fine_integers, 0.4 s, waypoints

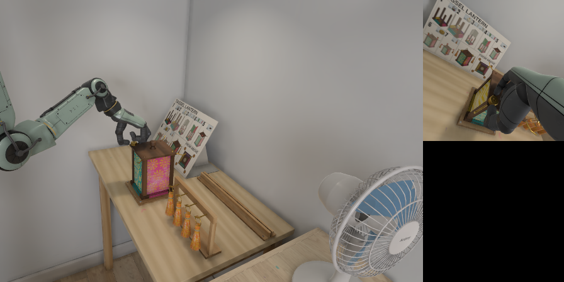R 457 309 192, 5 0 -100, 100 2 5, 17, tips 22 31 129, 23 82 130, 8 52 89, -13 49 79. Base. Camera 340 -715 660, 37 84 -39, 93 -36 10
45705,30851,19247,21732,22194,452,1677,2215,3108,12858,2281,8167,13034,823,5224,8917,-1341,4858,7946,0,0,0

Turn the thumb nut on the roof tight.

45820,30886,19524,15584,26996,584,1695,2218,3099,12859,2250,8245,12986,825,5261,8876,-1340,4858,7958,-2,-1,-1
